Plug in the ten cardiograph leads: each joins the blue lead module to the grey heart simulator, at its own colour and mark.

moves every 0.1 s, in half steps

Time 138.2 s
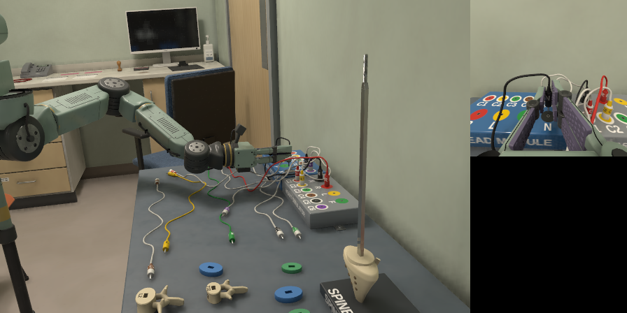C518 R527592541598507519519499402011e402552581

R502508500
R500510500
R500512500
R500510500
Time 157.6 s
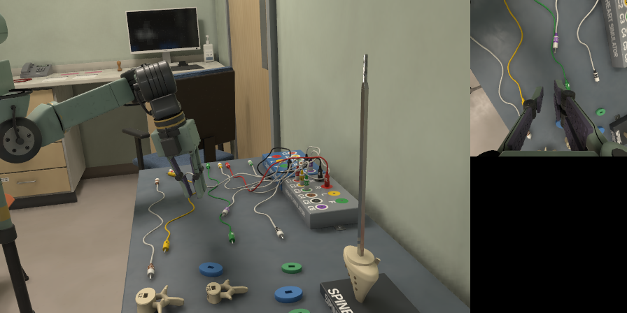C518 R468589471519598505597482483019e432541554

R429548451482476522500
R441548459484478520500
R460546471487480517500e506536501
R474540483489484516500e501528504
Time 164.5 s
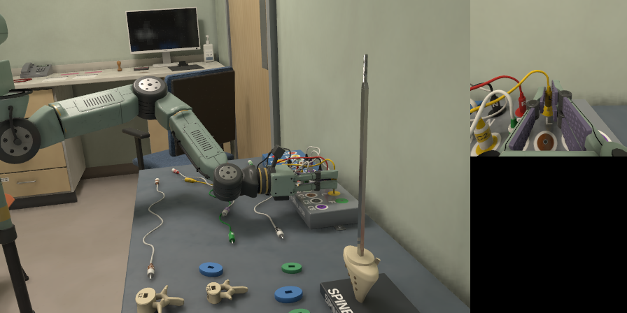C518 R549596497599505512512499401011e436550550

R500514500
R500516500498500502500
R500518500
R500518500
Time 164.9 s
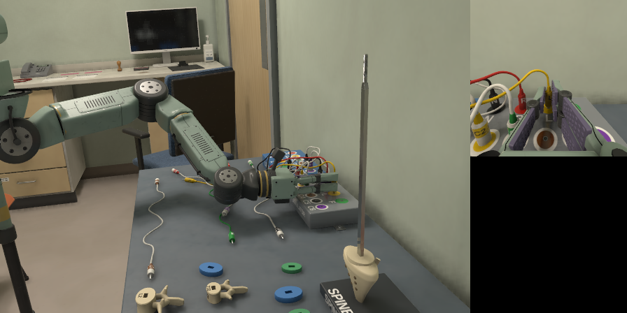C518 R549597497599505512512498401011e437551550

R500520500
R500524500
R500528500
R500530500
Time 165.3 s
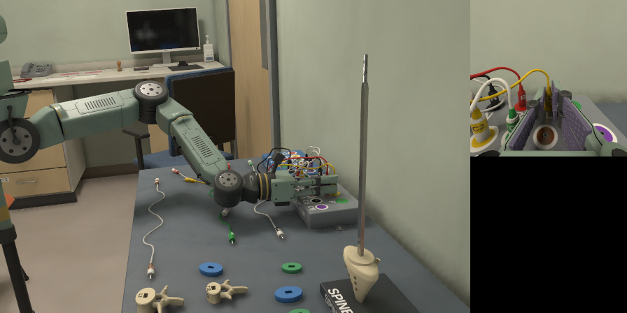C518 R549599497599504512512498401011e437553550

R500528500
R500530500
hold
R502506500500500502500
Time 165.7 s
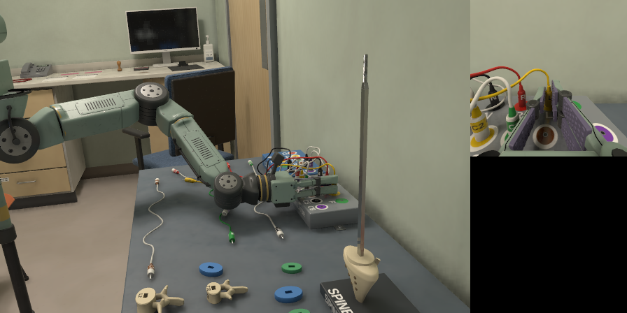C518 R549599497599503512512498401011e437554549

R502506500499500504500
hold
R500506500
hold
hold
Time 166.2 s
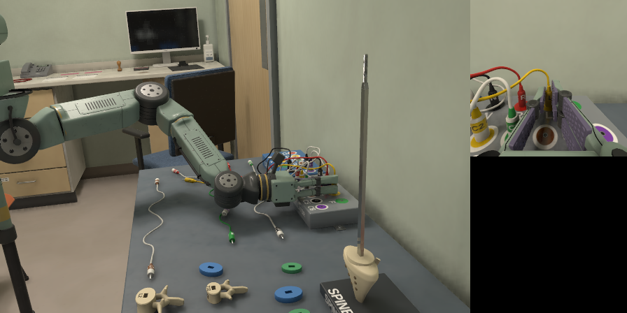C518 R549599497599504512512498401011e437553550

R500500498501500506500
R500496498
hold
R498496500
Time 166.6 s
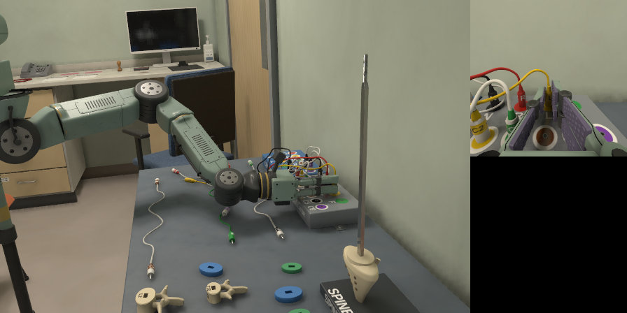C518 R549599497599506512512499401011e437552550

hold
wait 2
R498498498500500500510
R498498498500500498508
hold
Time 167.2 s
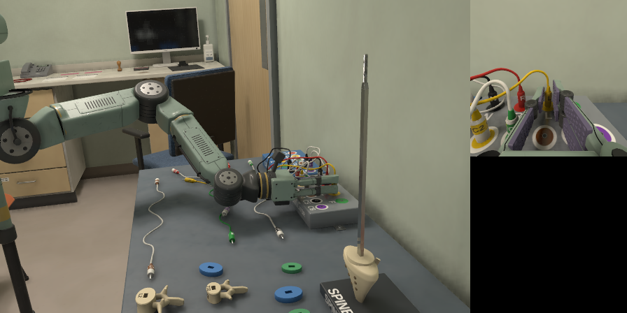C518 R549598496599505512512498401018e437552550

hold
hold
R485498499
R473494497498500502500
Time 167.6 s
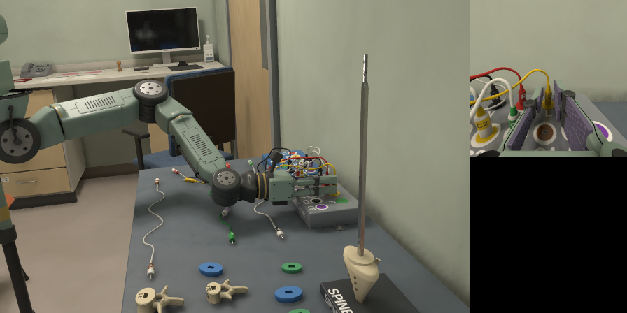C518 R547598496599506512512498401019e436552550

R475480497490494510500
R483464497481488516500
R485460497475484519500
R483460495474484522500
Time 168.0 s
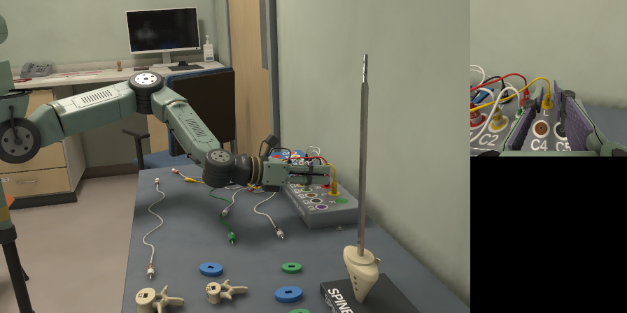C518 R543591496596520519522486403019e434546552

R480464494474484522500
R480464492474484522500e495464495
R478468490476484523500e495466495
R473468489476484523500e495470495
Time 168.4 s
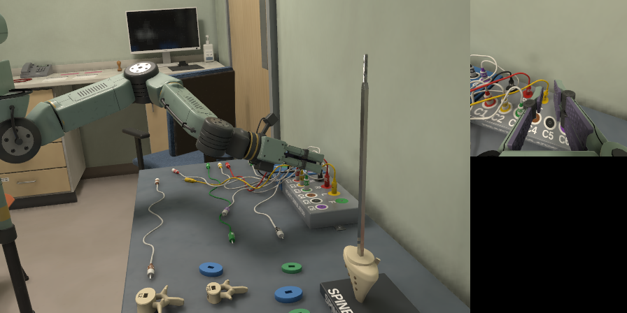C518 R538583494588540524536473411019e433539551

R469474488476484521500e495476497
R467476486476484521500
R460478482476484523500
R453480477476484525500
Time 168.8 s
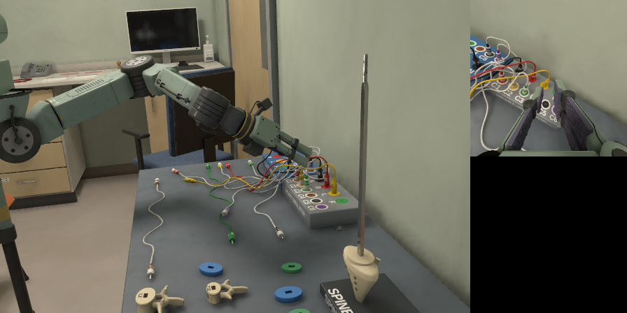C518 R529578490577559525552465422019e432534550

R445486472478484525500
R440490467480484524500e504488487
R433496460480484524500e505488485
R424502454479482527500e509494484
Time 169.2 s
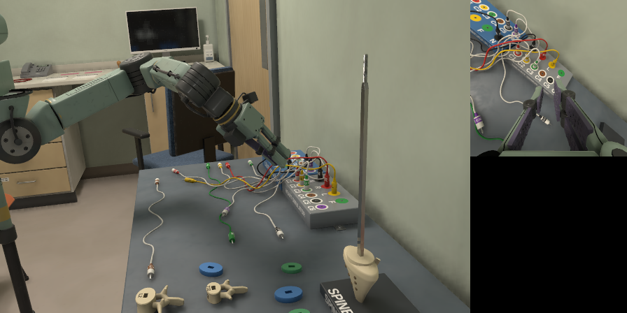C518 R515576482562575522567464435019e433532548

R419508451480480524500e513502483
R418514449480480522500e515508481
R416520445480478522500e516510478
R415522443480476522500e518514478
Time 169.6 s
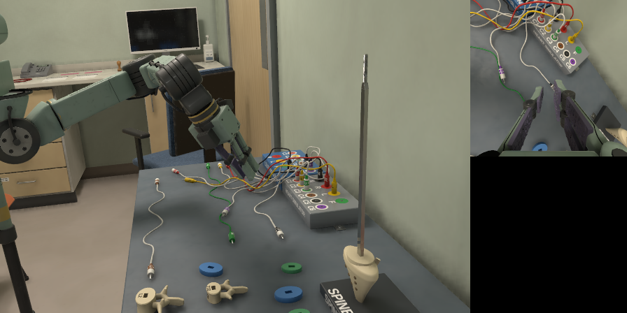C518 R497579471545587518581468452019e436533545

R417524441480476520500e520516476
R419528443480474520500e520520476
R424530444482474520500e520522476
R421532442481472518500e520526476
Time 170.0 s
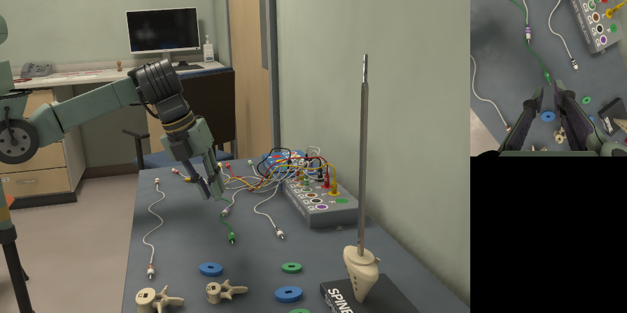C518 R479585459529595512593475472019e440537540

R425532444481472516500e518528478
R423534442481472518500e518528478
R425536444483474518500e518530476
R427538443483474518500e518536476
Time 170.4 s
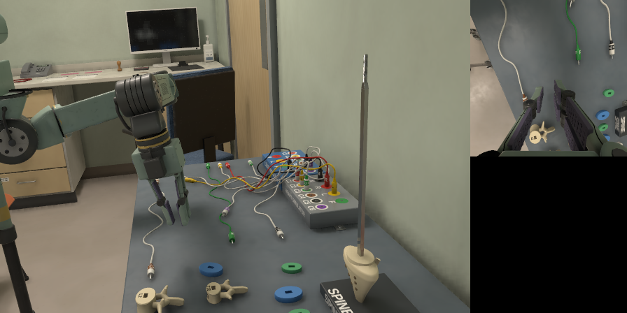C518 R462592446516599503599484495019e444543534

R435538448483474518500e514532479
R442538453485476517500
R458534465487478515500
R471532477489480515500
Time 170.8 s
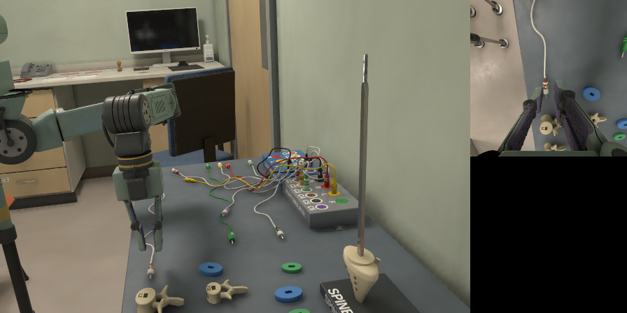C518 R451600437504600495599497514019e446550530

R488518490494488509500
hold
R500500500498500500500
hold
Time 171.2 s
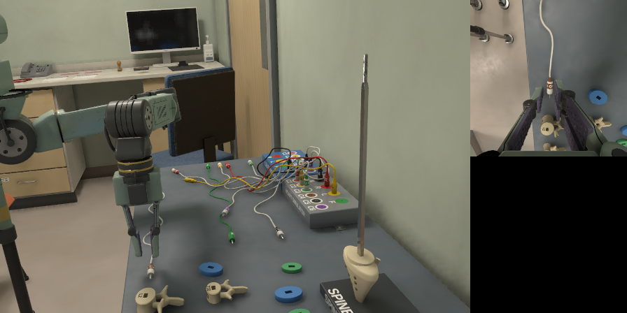C518 R450602436501600492598500518019e446553531

R500502500
R502512502500502500500
R503522504
R503526504500504500500
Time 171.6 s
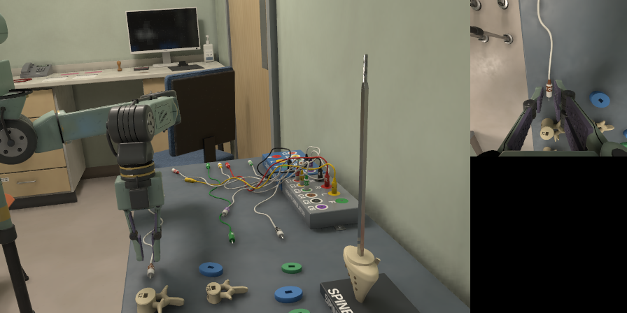C518 R450605437501600492599500517019e446554531

R503528504
R500528502
R500524500
R500518500
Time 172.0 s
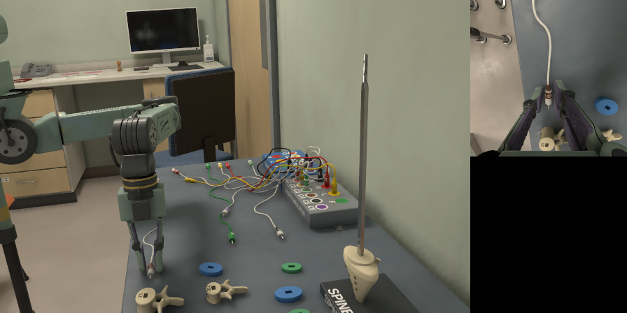C518 R450611437501600492599500515019e446558532

R500512500
hold
hold
R500504500500500500481
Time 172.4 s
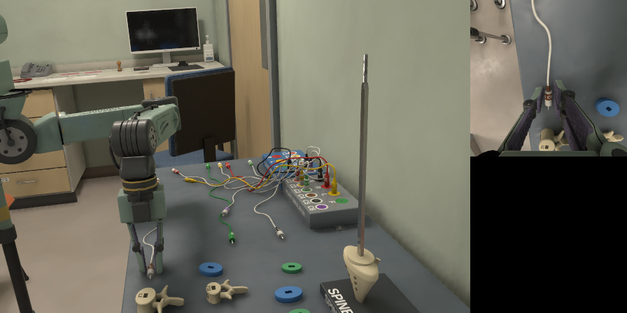C518 R450611437502600493599500515019e446558532

hold
hold
hold
hold
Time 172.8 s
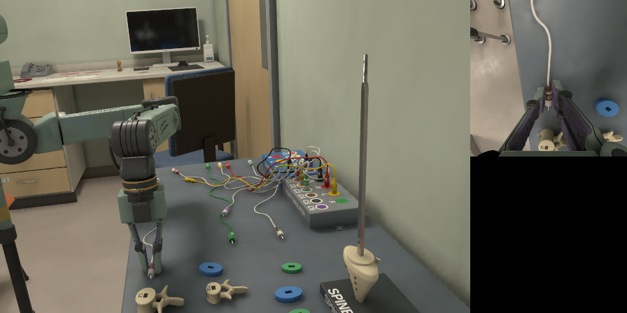C518 R451611437502600493599499515011e446558532

hold
hold
hold
R507484507507508495500e501474496
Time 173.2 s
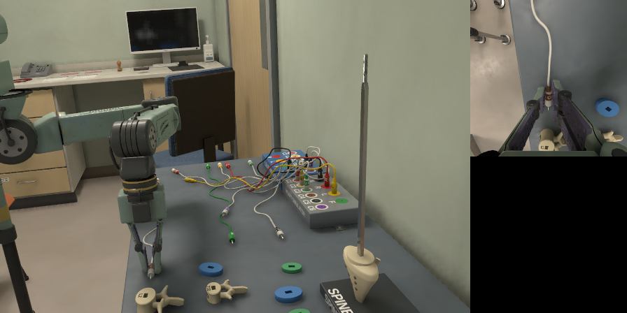C518 R451611437502600493599499515011e446558532

R520462518514516489500e502454487
R537448533519520484500e497446496
R552444545521522482500e491444508
R564446553521522482500e486446513
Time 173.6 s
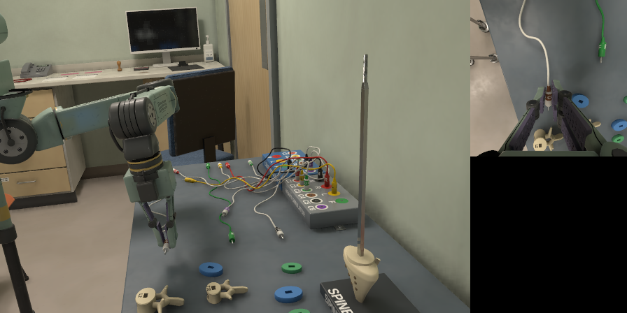C518 R460600445514599506599486498011e445547532

R571450557522522479500e485450515
R575452560524522477500e483454518
R577456560524522477500e481458518
R575462556522520479500e481462518
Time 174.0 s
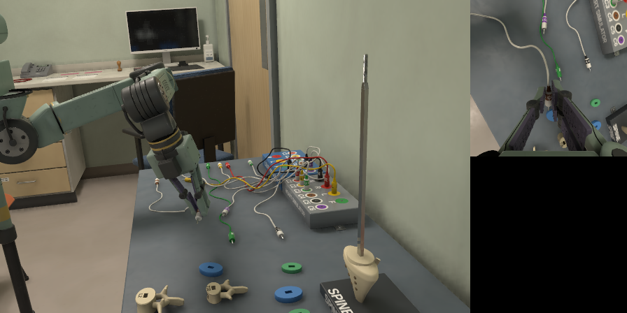C518 R476590458532593518594472478011e442538535

R579462560524520477500e480464520
R578466556524522477500e480470520
R583468557524522477500e480472520
R583472557524520479500e481476518
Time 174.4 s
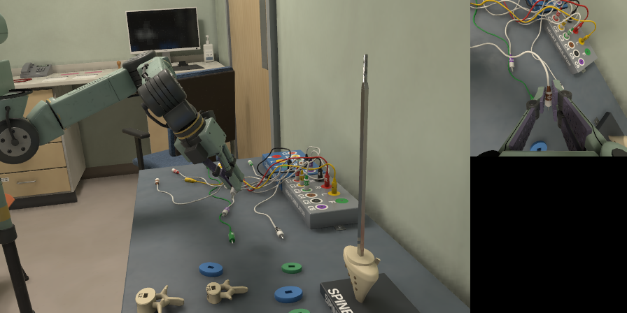C518 R494582471550582528583464458011e437531540

R583476557524518479500e483480518
R587480556526518476500e487490517
R584484551526518476500e496518519
R575492546526518476500e498524519
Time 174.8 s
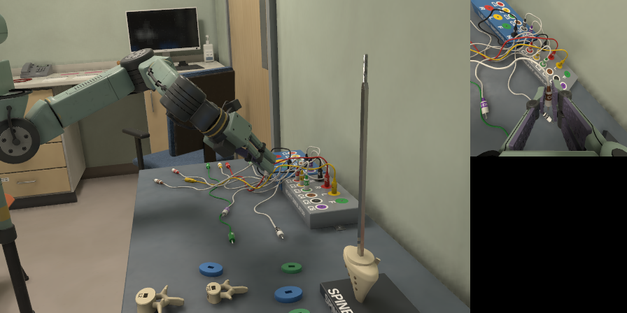C518 R512578483566567535570461440011e435530543

R570500543526518478500e495510515
R560504533524520479500e494502511
R550508527524520479500e493502514
R544514524526522478500e494504511
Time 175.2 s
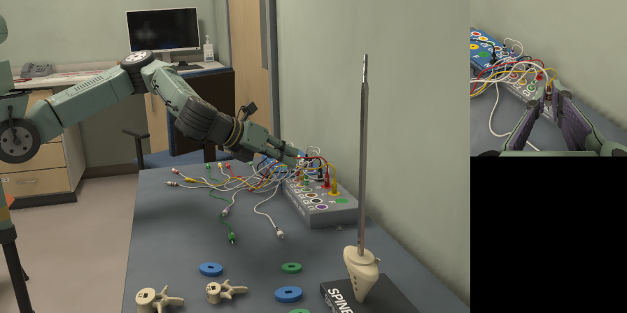C518 R525579490580548536555465424011e434531546

R536518519527522480500e494504511
R529520515525522481500
R525522511525524483500
R520524510525524483500
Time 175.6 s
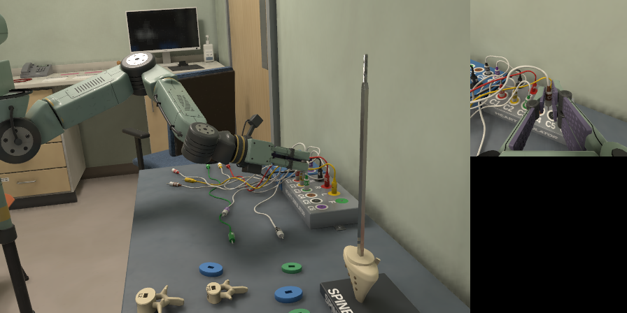C518 R532583494591530529536476410011e433532548

R516524509525522483500
R514526507525522485500
R511526506525522485500
R509528504525522483500
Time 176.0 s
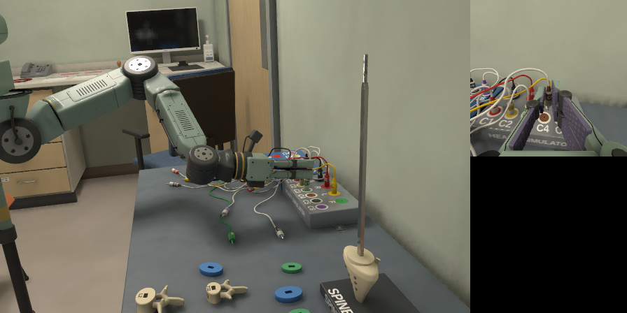C518 R535588495598513518519490402011e432535551

R505528505524522485500
R503518504515514491500
hold
hold
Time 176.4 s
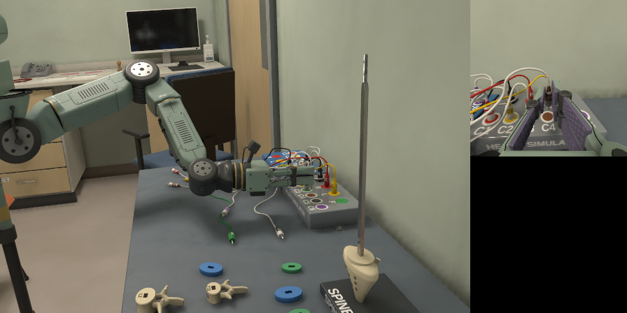C518 R535592496599506510510498401011e432538552

hold
R500500500
R500504500
R500508502
R500510502
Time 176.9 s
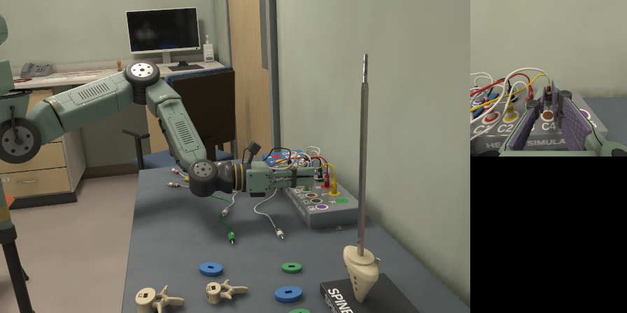C518 R535593496599506510510498401011e432539552

R500512502
R500512500
R500512498
R500510498
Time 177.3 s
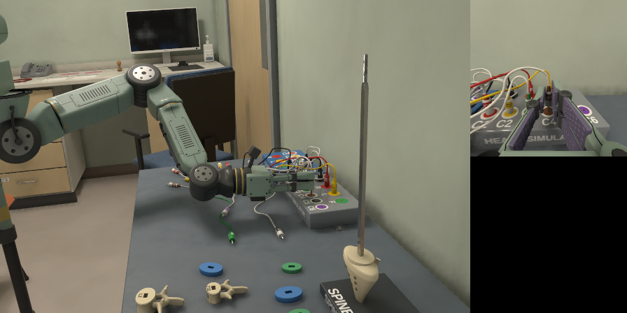C518 R535595496599506510510498401011e433541552

R500510500
R500512500
R500514500
R502516500
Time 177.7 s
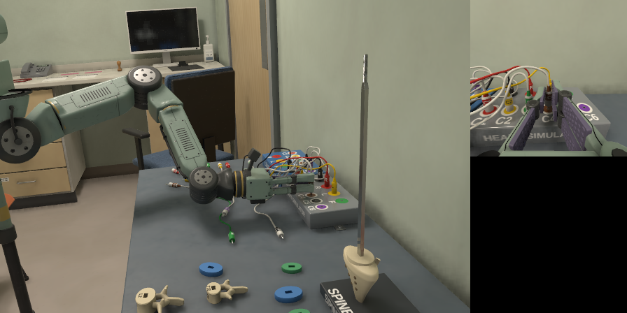C518 R535597496599506510510498401011e433543552

R502518500e505504495
R500518500
R500522500
R502526502
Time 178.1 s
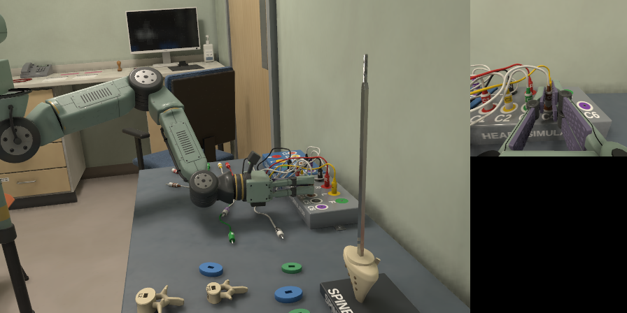C518 R535599496599505510510498401011e434544552

R502528502
R500524500
R500530500
hold
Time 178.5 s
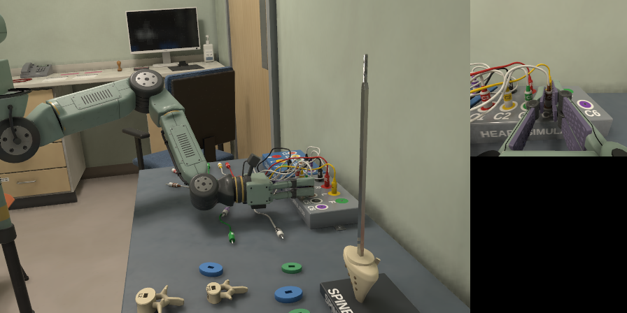C518 R535599496599503510511498401011e435545552

R502504500500500502500
R502504500499500506500
hold
hold
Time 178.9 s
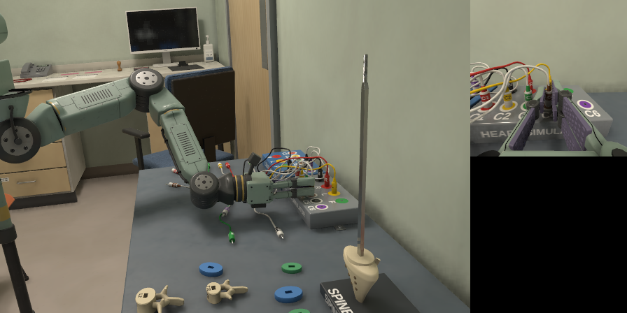C518 R535599496599505511511498401011e434544552

hold
hold
R500500500501500504500
R500496500
hold
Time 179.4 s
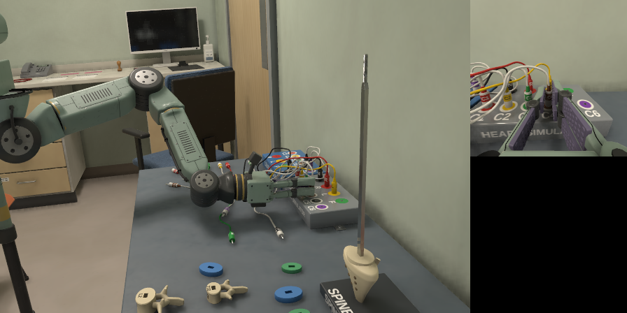C518 R535599496599506511511499401011e434544552

hold
hold
R500498500500500500510
R500498500500500500508
hold
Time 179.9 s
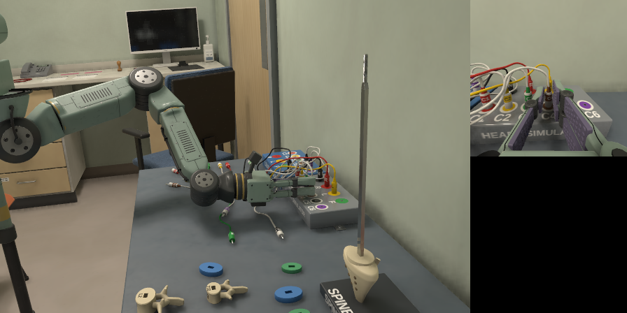C518 R535598496599506511511498401018e434543552

hold
R498502500
R484500499
R473494497500498500500
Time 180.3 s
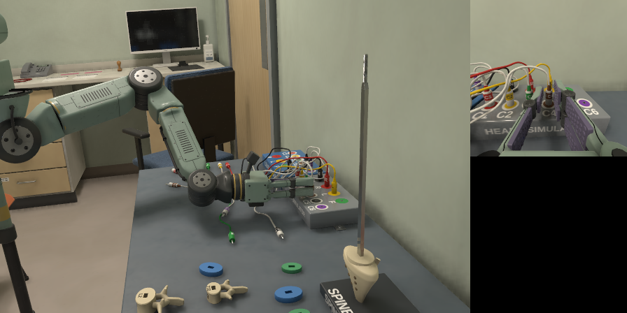C518 R533598496599507511511499401019e434543552

R475478495496486503500
R481462496491474508500
R480454494490468512500
R475452497493466516500
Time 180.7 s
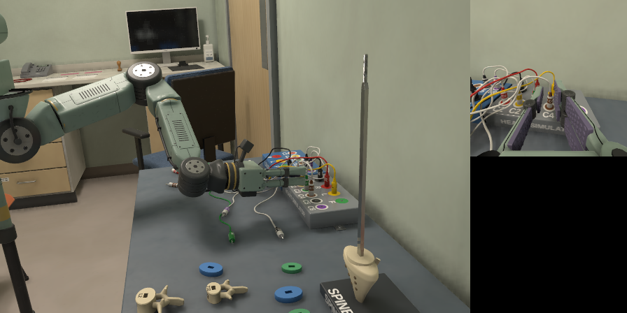C518 R528590495595514528529495405019e435539550

R465454501494470522500
R457456500491478528500e490470500
R451460508490488533500e476484525
R447470511491496536500e465480540
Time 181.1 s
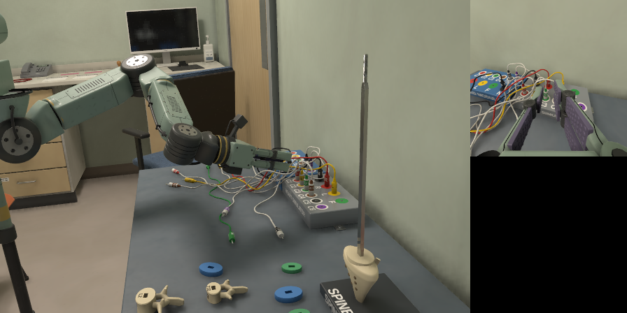C518 R518581496585535539542498409019e432534550

R444478517489502537500e460486545
R442484518489504535500e460510553
R442492524489506535500e458516553
R440500528489508537500
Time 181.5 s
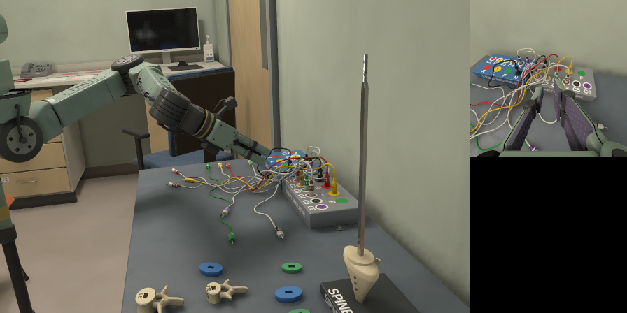C518 R506578500574560532539501408019e423534561

R437502533491510536500
R434506538491510536500
R431512542493510536500
R428516547495512538500
